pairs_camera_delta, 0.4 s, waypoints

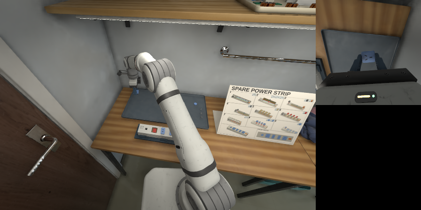R -160 -101 878, -1 67 74, -2 -74 67, 39. Base. Camera 676, 0 -67 -74

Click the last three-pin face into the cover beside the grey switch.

position x=+63 y=+100 z=-92 rotation rx=-0.4 ry=+3.6 rz=+3.5 grip=-39
